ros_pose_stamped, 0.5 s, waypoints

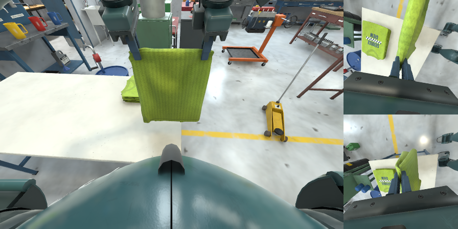R 467 -98 1242, 27 -6 -96, -96 -1 -27, 6. L 465 103 1243, 27 -5 -96, -96 0 -27, 7. Base. Head 0 50. Camera 107 1 1389, 64 0 -77, 0 -100 0
right_pose: {position: {x: 0.4667, y: -0.0981, z: 1.2422}, orientation: {x: -0.701, y: 0.700, z: -0.117, w: 0.076}}
right_gripper: {position: 0.0064}
left_pose: {position: {x: 0.4649, y: 0.1027, z: 1.2432}, orientation: {x: -0.697, y: 0.704, z: -0.113, w: 0.079}}
left_gripper: {position: 0.0073}
base: {forward: 0.0000, left: 0.0000, turn_left: 0.000}
head: {pan: -0.002, tilt: 0.873}

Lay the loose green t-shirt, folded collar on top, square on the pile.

right_pose: {position: {x: 0.4665, y: -0.0995, z: 1.2424}, orientation: {x: -0.700, y: 0.700, z: -0.116, w: 0.077}}
right_gripper: {position: 0.0044}
left_pose: {position: {x: 0.4643, y: 0.1013, z: 1.2440}, orientation: {x: -0.696, y: 0.705, z: -0.112, w: 0.080}}
left_gripper: {position: 0.0059}
base: {forward: 0.0003, left: -0.0250, turn_left: 0.082}
